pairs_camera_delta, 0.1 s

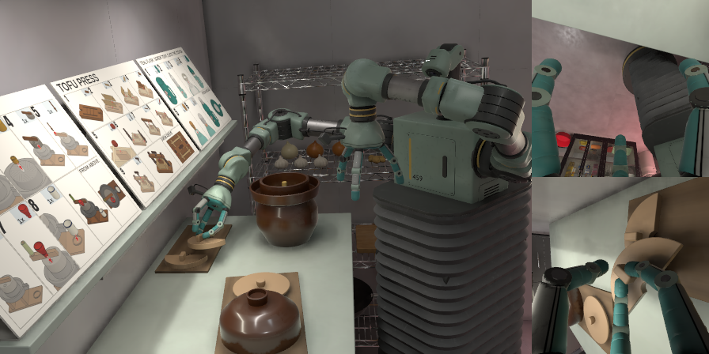R -189 163 1572, -38 84 -40, 55 55 63, 20, tips 0 -25 147, 14 7 149, -11 8 148. L 230 13 1237, 9 95 30, -58 -20 79, 142, tips 0 82 147, 71 -41 147, -71 -41 147. Base. Camera 1524, -8 -95 -30

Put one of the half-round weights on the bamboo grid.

R: position x=+15 y=-7 z=-19 rotation rx=+3.7 ry=+5.7 rz=-0.8 grip=-15 thumb thumb_x=+0 thumb_y=+1 thumb_z=-1 index index_x=-15 index_y=-2 index_z=-7 middle middle_x=+17 middle_y=-4 middle_z=-8 | L: position x=+0 y=+0 z=+0 rotation rx=+0.0 ry=+0.0 rz=+0.1 | base forward=+0 left=+0 turn_left=+0.0
